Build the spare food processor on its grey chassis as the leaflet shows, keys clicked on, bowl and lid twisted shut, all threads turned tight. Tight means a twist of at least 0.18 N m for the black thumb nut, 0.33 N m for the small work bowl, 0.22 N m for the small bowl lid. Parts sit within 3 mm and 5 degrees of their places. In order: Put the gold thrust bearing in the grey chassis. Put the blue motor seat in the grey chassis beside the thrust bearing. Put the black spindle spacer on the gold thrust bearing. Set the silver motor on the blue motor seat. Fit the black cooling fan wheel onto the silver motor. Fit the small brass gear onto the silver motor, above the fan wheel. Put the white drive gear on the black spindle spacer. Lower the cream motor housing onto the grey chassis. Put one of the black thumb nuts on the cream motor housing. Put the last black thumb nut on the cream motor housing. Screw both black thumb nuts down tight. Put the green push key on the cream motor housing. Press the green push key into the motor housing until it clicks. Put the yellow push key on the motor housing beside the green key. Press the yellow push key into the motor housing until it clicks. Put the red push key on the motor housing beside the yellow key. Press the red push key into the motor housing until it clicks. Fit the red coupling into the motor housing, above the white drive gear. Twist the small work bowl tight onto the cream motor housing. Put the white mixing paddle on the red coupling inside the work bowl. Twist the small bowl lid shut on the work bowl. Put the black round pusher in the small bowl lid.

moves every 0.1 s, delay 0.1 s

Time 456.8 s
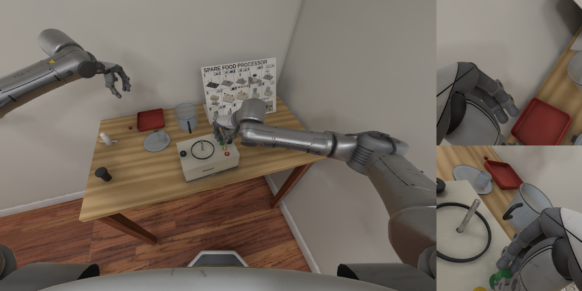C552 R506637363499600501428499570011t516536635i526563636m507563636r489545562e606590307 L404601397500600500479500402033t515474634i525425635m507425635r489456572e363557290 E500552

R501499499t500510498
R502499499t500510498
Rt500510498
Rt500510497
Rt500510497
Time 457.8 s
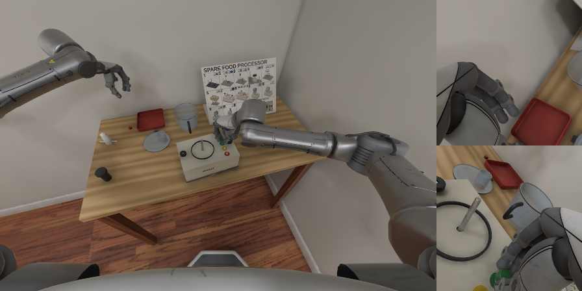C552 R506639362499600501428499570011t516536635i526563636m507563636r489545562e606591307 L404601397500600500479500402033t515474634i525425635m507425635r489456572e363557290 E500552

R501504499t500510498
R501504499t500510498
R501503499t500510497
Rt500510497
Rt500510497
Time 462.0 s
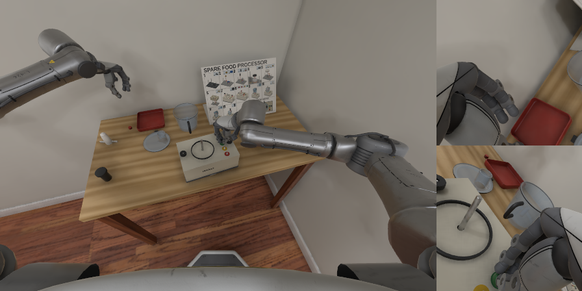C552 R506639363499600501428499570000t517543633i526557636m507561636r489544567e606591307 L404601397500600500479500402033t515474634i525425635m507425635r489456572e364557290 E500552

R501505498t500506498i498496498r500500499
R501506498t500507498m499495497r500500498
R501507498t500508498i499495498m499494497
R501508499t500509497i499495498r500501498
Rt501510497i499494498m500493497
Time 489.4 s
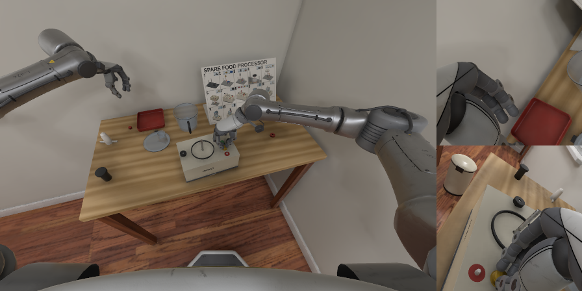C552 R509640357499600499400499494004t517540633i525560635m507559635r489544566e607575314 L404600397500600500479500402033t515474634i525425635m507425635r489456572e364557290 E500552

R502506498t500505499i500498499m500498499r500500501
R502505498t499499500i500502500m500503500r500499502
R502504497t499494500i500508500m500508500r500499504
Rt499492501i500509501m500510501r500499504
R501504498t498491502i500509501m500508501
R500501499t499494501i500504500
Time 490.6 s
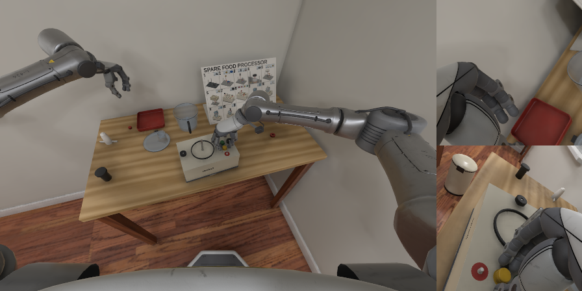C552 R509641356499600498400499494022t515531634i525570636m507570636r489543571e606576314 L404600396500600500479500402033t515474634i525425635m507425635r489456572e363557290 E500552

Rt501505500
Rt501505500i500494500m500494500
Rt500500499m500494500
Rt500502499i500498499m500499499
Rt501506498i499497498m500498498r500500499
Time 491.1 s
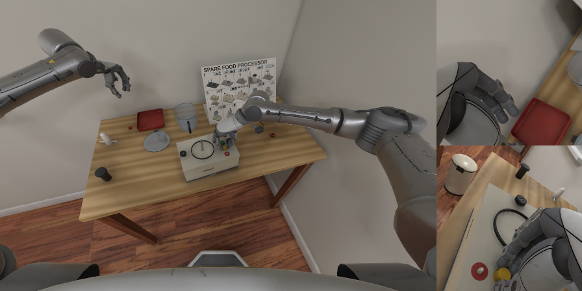C552 R509641356499600498400499493013t516534634i526564636m507563637r489543571e606576314 L404600396500600500479500402033t515474634i525425635m507425635r489456572e363557290 E500552

Rt501507499r500500497
hold
Rr500500497
R501497499r500501498
R501496499r500501498
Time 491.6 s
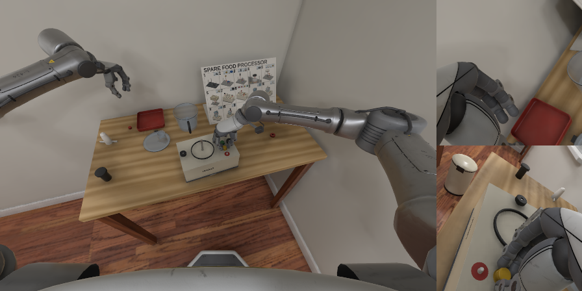C552 R509641356499600498400499494012t516535635i525564635m507563635r489543568e606576314 L404600396500600500479500402033t515474634i525425635m507425635r489456572e363557290 E500552

R501495499
hold
hold
Rt500504499r500500499
Rt500503499i500498500
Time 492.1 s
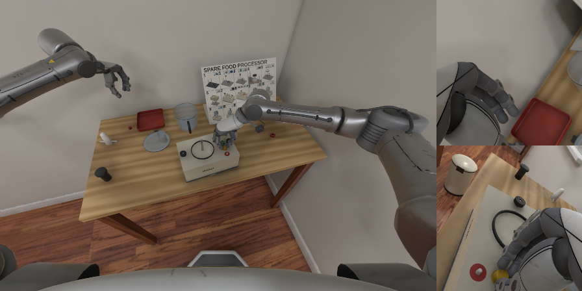C552 R509640356499600498400499493009t516538634i525563635m507562635r489544565e607575314 L404600396500600500479500402033t515474634i525425635m507425635r489456572e363557290 E500552

Rt500502499i500499500
Rt500501500m500499500
Rt500499500i500501500m500501500r500500501
hold
Rt500499500i500502500m500502500
Rt500499500i500502500m500502500
Rt499496500i500504500m500504500
Rt499493500i500507500m500507500r500500501
Rr500499503
Rr500499504
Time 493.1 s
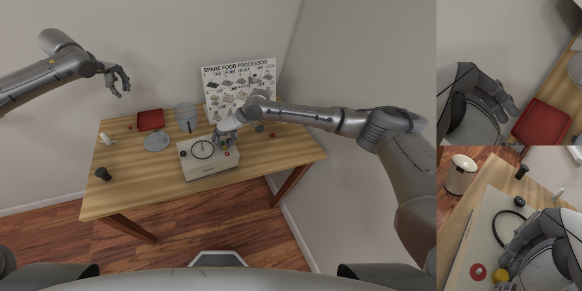C552 R509640356499600498400499494023t515530634i525570635m507570635r489544567e607575314 L404600396500600500479500402033t515474634i525425635m507425635r489456572e363557290 E500552

R501498498t500499500
R501491498r500500502
R501482499
R501479499
R501482499
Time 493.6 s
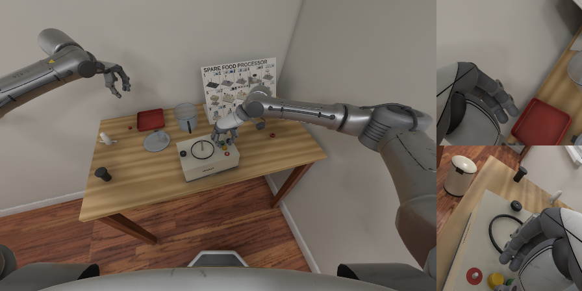C552 R509634356499600498400499494026t515529634i525571635m507571635r489543571e608572314 L404600396500600500479500402033t515474634i525425635m507425635r489456572e363557290 E500552

R501489499
hold
hold
hold
R506500511 L493511501500497500500t500498500i500502500m500503500
R513500524e493496505 L484524504500495500500t500496500m500501500r500500499
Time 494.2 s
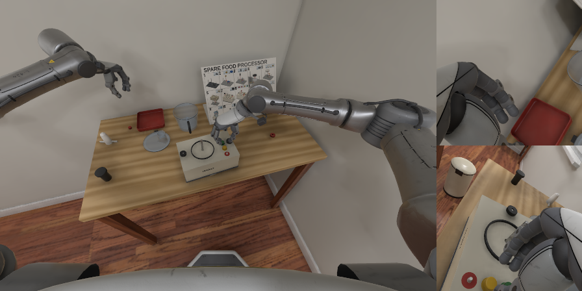C552 R509631356499600498400499493026t515529634i525571635m507571635r489543571e607571315 L403601397500600500480500402033t515474634i525425635m507425635r489456572e363557290 E500552

R518500535501501500500 L476536506500493500500t501485497i499507499m500507498r500500497
R521501542501502499500 L472542507501491500500t500500501i500501500m500501500r500501500
R523502545501502499500 L470545507501490501500t500494498i500503499m500504499r500501500
R523501545501502500500 L470544507501491501500t499507502i501497501m500498502r500500502
R523500544501502500500 L471543507501491501500t499504501m500498501
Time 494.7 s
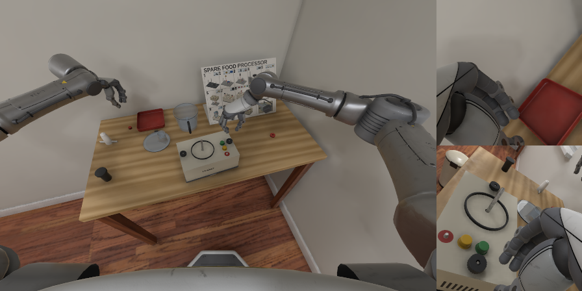C552 R519632378500600499400500496026t515529634i525571635m507571635r489543571e602570318 L389622401500600500494500400020t516466633i525430635m507430634r489457571e365568289 E500552

R522500542 L473544506502491501500
R519500536501501499500 L476545505502492501500
R514500527 L479545505501493501500
R508500514502501499500 L485540503501495501500
L492532501501497501500e514516509
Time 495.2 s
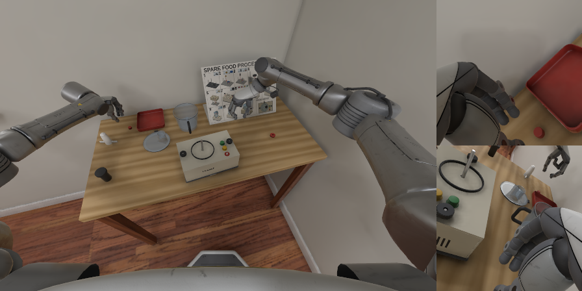C552 R529633397499600499400499498026t515529634i525571635m507571635r489543571e591570322 L376647405500600501509501400027t515471634i526427636m507427635r489456572e372581291 E500552

Re496498502 L498517498
hold
R501498498500500500500
hold
hold
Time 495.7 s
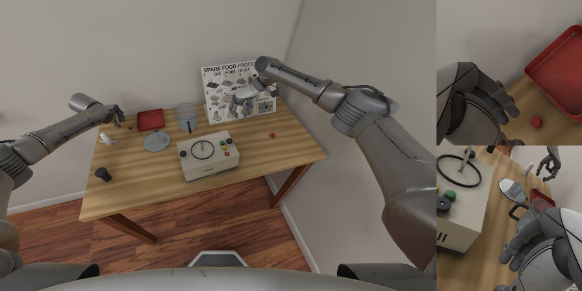C552 R529633397500600500400500498026t515529634i525571635m507571635r489543571e591569323 L374653405500600501510501401027t515471634i526427636m507427635r489456572e373583292 E500552

L506508507
L510518514
R501499499 L512522516
L510521512
L506519506
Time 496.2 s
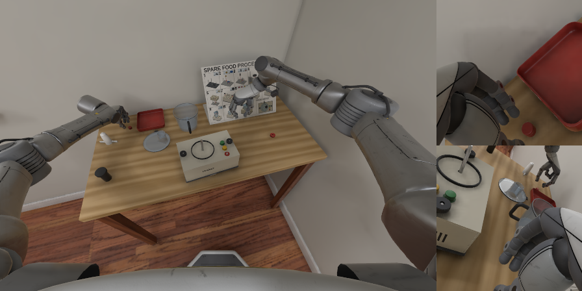C552 R529633397500600500400500498026t515529634i525571635m507571635r489543571e591569323 L377662411500600501510501401027t515471634i526427636m507427635r489456572e383588300 E500552

L503515501
L501508498
hold
hold
Lt500501500
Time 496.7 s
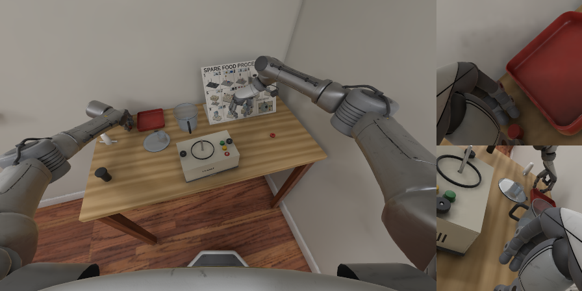C552 R529633397500600500400500498026t515529634i525571635m507571635r489543571e591569323 L378667412500600501510501401027t515471634i526427636m507427635r489456572e387590302 E500552

R501499499 Lt500498500i500503500m500502500
Lt501494500i500506500m500505500
Lt501495500i500506500m500505500
Lt501494500i500506500m500505500
Lt501495500i500506500m500505500
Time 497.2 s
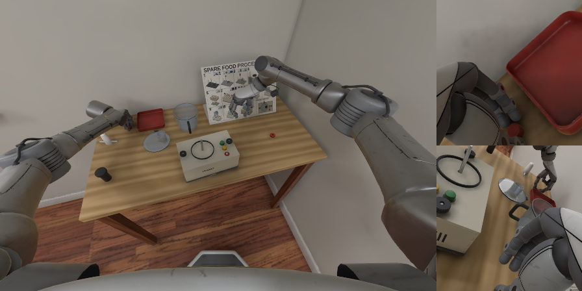C552 R529633398500600500400500498026t515529634i525571635m507571635r489543571e590569323 L378667412499600501510501401018t516467635i526434636m507433635r489456572e387590302 E500552

Lt501494500i500506500m500505500
Lt501493500i500507500m500505500
Lt500498499i499501499m500505500
Lt501494498i499504498m500501499
Lt501489497i499505498m500502498r500500498
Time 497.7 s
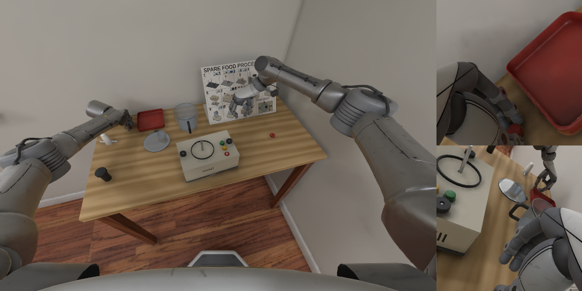C552 R529633398500600500400500498026t515529634i525571635m507571635r489543571e590569323 L378667412499600501510501401013t516467635i526438636m507438636r489456572e387590302 E500552

Lt502487497i499506499m500503498r500500497
Lt501487497r500500497
Lt501488497i498506498r500500497
Lt501489496m499504498r500500497
Lt501489496r500500497
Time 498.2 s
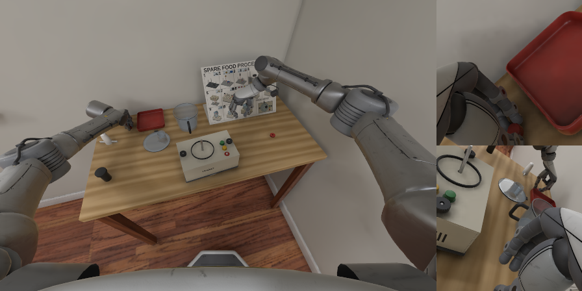C552 R529633398500600500400500498026t515529634i525571635m507571635r489543571e590569323 L378667412499600501510501401011t516465635i526438636m507437635r489456567e387590302 E500552

Lt501489497r500500497
L502499498
Lt501489497m500503499r500499497
Lt501489497r500499497
L501498498t501489497
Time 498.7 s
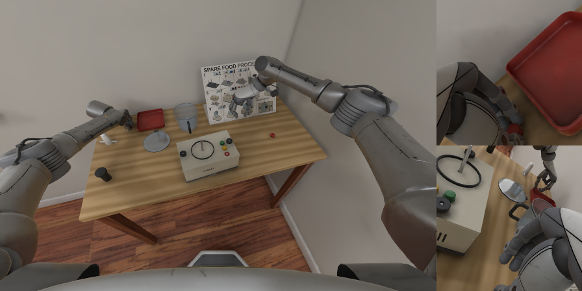C552 R529633397500600500400500498026t515529634i525571635m507571635r489543571e591569323 L378667412499600501510501401011t516465635i526438636m506437635r489456562e387590302 E500552

Lt501489497r500499498
L501496498t501489497i499507498
L501495498t500489497r500498499
L502494498t500489497
L502493498t500489497
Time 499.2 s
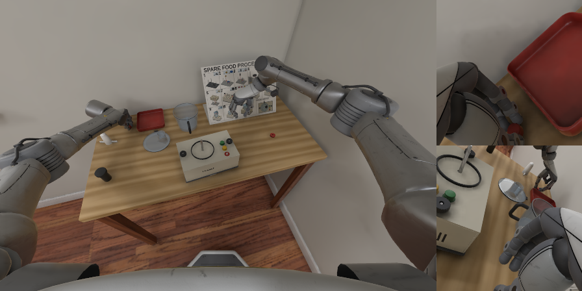C552 R529633397500600500400500498026t515529634i525571635m507571635r489543571e591569323 L378666412500600501510501401011t516465635i526438636m507437635r489453560e386589301 E500552

L502491498t500489497
L501491498t500489497
L501493498t500489497
Lt500489497
Lt500489497
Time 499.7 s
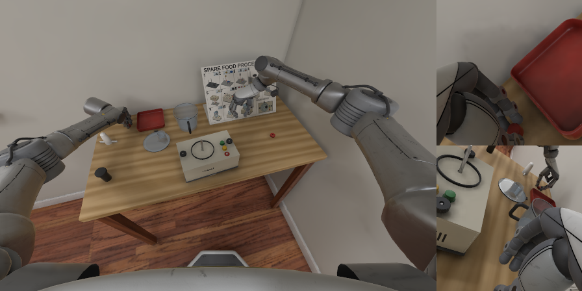C552 R529633397500600500400500498026t515529634i525571635m507571635r489543571e591569323 L378663412499600501510501401011t516465635i526438636m507437635r489453560e384588301 E500552

Lt500489497
L502496498t500489497
L505484496500501500500t500489497
L511472493500502500500t500489497
L523466487500505500500t500489497
L535466482500509500500t500489497
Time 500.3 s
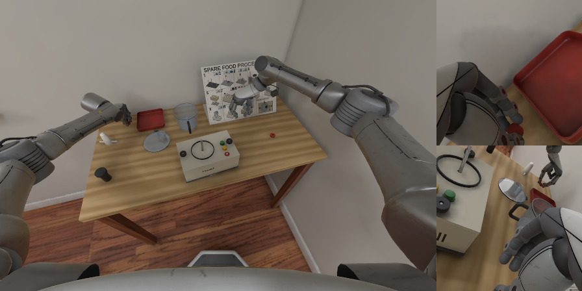C552 R529633397500600500400500498026t515529634i525571635m507571635r489543571e591569322 L383654410499600502507502400011t516465635i526438636m507437635r489453560e378585296 E500552

L544470479500511499500t500489497e483487488
L547476478499511499500t500489497
L548479477499511500500t500489497
L549481477499512499500t500489497i498507497
L549482477499512499500t500489497
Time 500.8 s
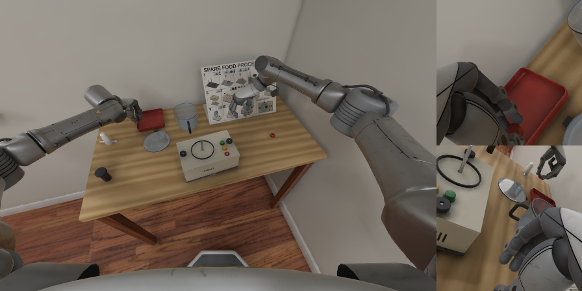C552 R529633397500600500400500498026t515529634i525571635m507571635r489543571e590569323 L407641398499600502487502401011t516465635i526438636m507437635r489453560e370580290 E500552

L550482476499512499500t499489497
L549482476499512500500t499489498
L549482476499512500500t499489498e503493508
L550482477499512499500t499489497
L550481477499512499500t499489497
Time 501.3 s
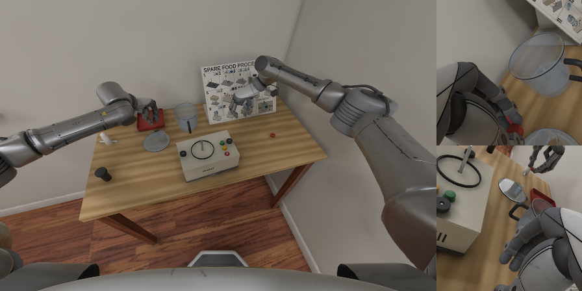C552 R529633398500600500400500498026t515529634i525571635m507571635r489543571e590569323 L432632386500600502466502406011t516465635i526438636m507437635r489453560e369577291 E500552

L549482477499512500500t499489497
L549482477499512500500t499489497
L549482477499512499500t499489497
L549482476499512499500t499489497
L549481477499511500500t499489497
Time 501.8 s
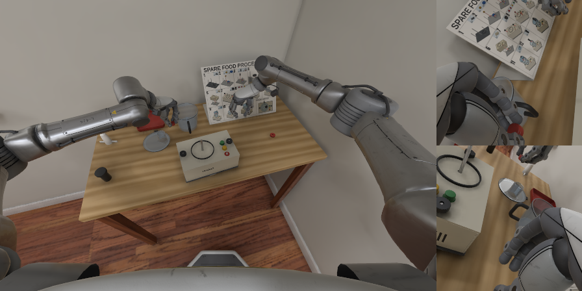C552 R529633398500600500400500498026t515529634i525571635m507571635r489543571e590569323 L458622374500600502446501416011t516465635i526438636m507437635r489453560e374576297 E500552

L549482477499511500500t499489497
L549482477500512500500t499489497e520494522
L548482477500512500500t499489497e522495522
L548481477499511500500t499489497e525496523
L548483476499511499500t499489497
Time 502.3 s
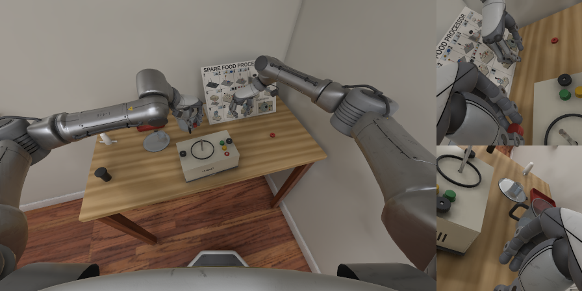C552 R529633398500600500400500498026t515529634i525571635m507571635r489543571e590569323 L484613362500600501430501429011t516465635i526438636m507437635r489453560e385574308 E500552

L548490476500512500500t498489497
L548499477500512500500t498489497
L543515479500510499500t498489497
L535530482500508499500t498489497
L523543487500506500500t498489497
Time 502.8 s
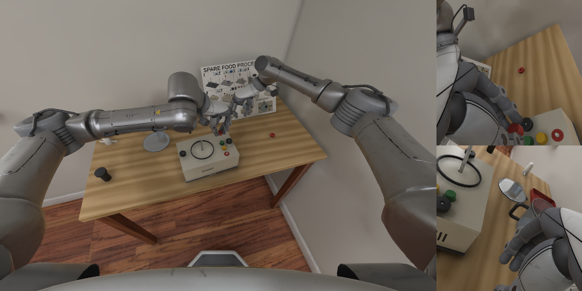C552 R529633397500600500400500498026t515529634i525571635m507571635r489543571e590569323 L507617350500600501417501444011t516465635i526438636m507437635r489453560e400580316 E500552

L513548492500504500500t498489497
L506543496500502499500t498489497
L502534498t498489497
L500519498t498489497
L499507498t498489497
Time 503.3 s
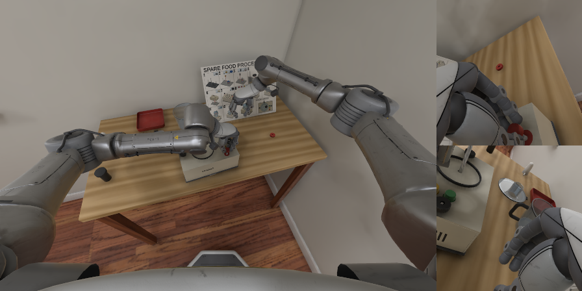C552 R529633397500600500400500498026t515529634i525571635m507571635r489543571e590569323 L511637348500600500415500447011t516465635i526438636m507437635r489453560e405593311 E500552

Lt498489497
Lt498489497
Lt498489497
Lt498489497
Lt497489497
Lt497489497
Lt497489497
Lt497489496
L499499499t497489496i499506498
Lt497489497
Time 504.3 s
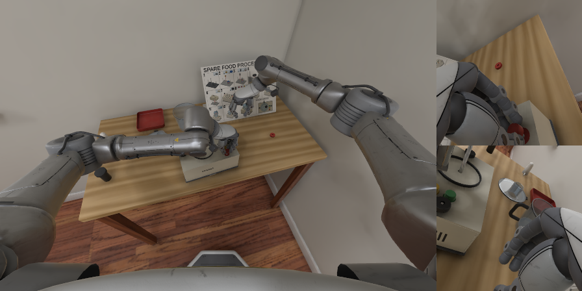C552 R529633397500600500400500498026t515529634i525571635m507571635r489543571e590569323 L511638348500600501415501447011t516465635i526438636m507437635r489453560e404593311 E500552

L499500499t497489497
Lt497489497
Lt497489497
Lt497489497
L500500499t497489497
L500503499t497489497
L500505499t497489497
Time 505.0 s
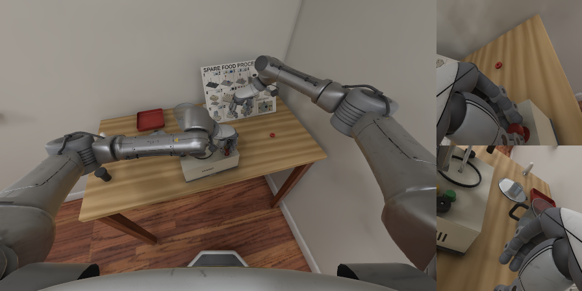C552 R529633398500600500400500498026t515529634i525571635m507571635r489543571e590569323 L511638349500600501415501447011t516465635i526438636m507437635r489453560e404594311 E500552

L500506498t497489497
L500505498t497489497
Lt497489497
Lt497489497
Lt497489497
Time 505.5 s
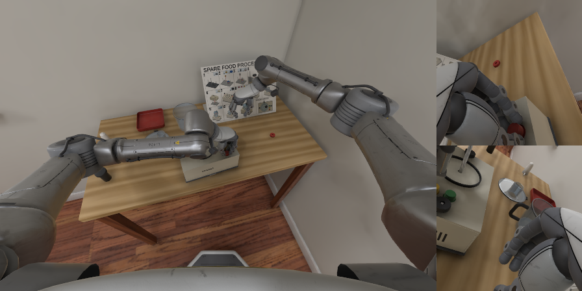C552 R529633398500600500400500498026t515529634i525571635m507571635r489543571e590569323 L511641348500600501415501447011t516465635i526438636m507437635r489453560e404595310 E500552

Lt497489497
Lt498495498i499503499m500502499
Lt500499500i500501500m500501500
Lt500501500i500499500m500499500
hold
Lt500501500i500499500m500498500
Li500498500m500498500
Lt499504500i500494500m500495500
Lt499505499i499492499m500494500r500502505
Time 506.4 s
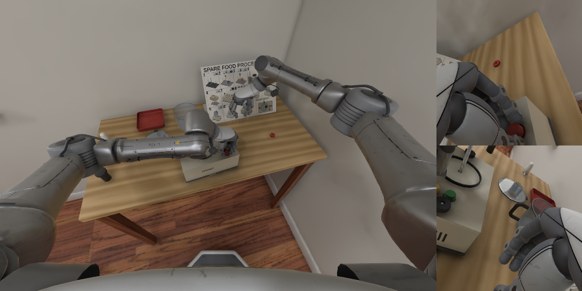C552 R529633398500600500400500498026t515529634i525571635m507571635r489543571e590569323 L511641348500600501415501447016t516467635i527435636m507435635r489453560e404595310 E500552

Lt500502499i499494499r500503507
Li499498500r500503507
Lr500501506
hold
L500498499
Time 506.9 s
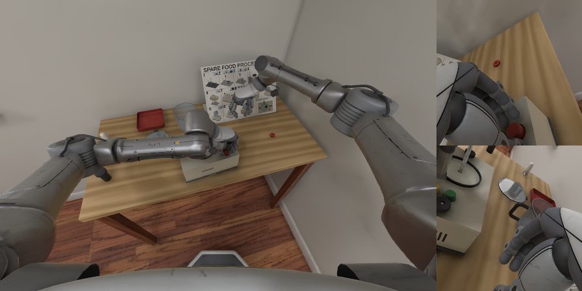C552 R529633398500600500400500498026t515529634i525571635m507571635r489543571e590569323 L511641348500600501415501447024t515470634i525429636m507429635r489457569e404595310 E500552

Lr500500501
L500497499
L499494499
L499494499
hold
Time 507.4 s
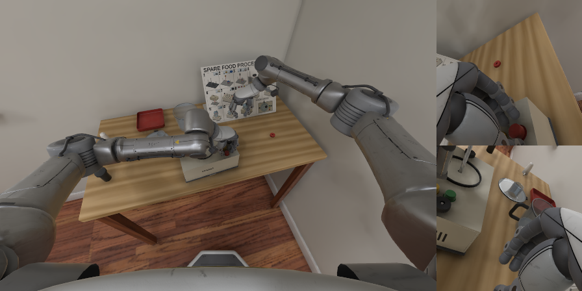C552 R529633398500600500400500498026t515529634i525571635m507571635r489543571e590569323 L511639349500600501415501447024t515470634i525429636m507429635r489457571e404594310 E500552

hold
hold
Lt500497500i500504500m500503500
Lt501496500i500506500m500505500
Lt501496500i500506500
Lt501496500i500506500m500505500
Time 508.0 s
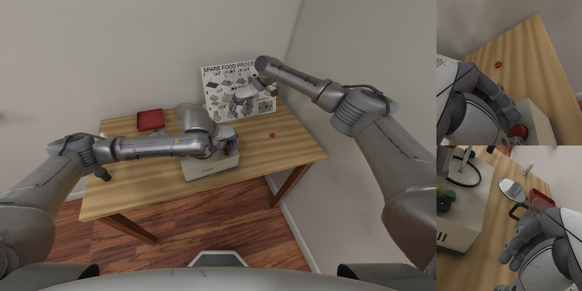C552 R529633398500600500400500498026t515529634i525571635m507571635r489543571e590569323 L511639348500600501415501447016t516466634i525435636m507434635r489457571e404594310 E500552

Li500506500m500505500
Lt501497500i500506499m500505500
Lt501497500i500507499m500505500
Lt501496500i500501499m500505500
Lt500501500m500505500
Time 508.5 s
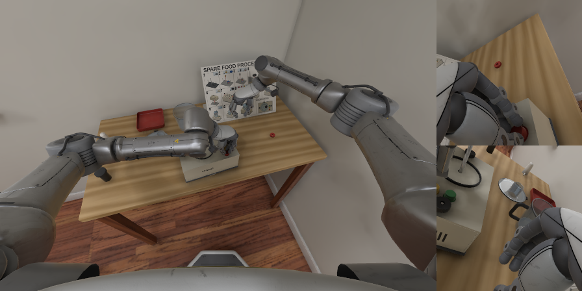C552 R529633398500600500400500498026t515529634i525571635m507571635r489543571e590569323 L511639349500600501415501447006t516463634i526441636m507440636r489457571e404594311 E500552

Lt500494498i499504499m500503498
Lt501493498i499505499r500500498
Lt501493498i499505499m500503497r500500497
L500501499t500494498r500500497
Lt500495498i499504498m500504498r500500497
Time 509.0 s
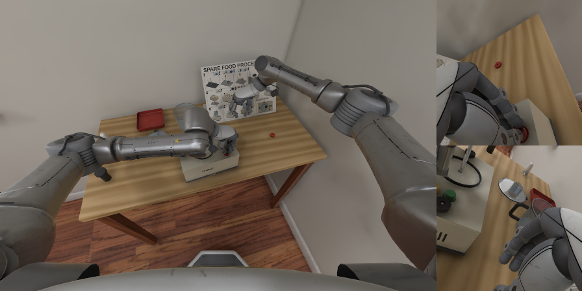C552 R529633398500600500400500498026t515529634i525571635m507571635r489543571e590569323 L511639349500600501415501447000t517458633i525443635m507441635r489456568e404594311 E500552

L499503499t500497499i499503499m500503499
L499505499t500497499r500499498
L499505498t500497500
L499507498r500499500
L499507498t500496499
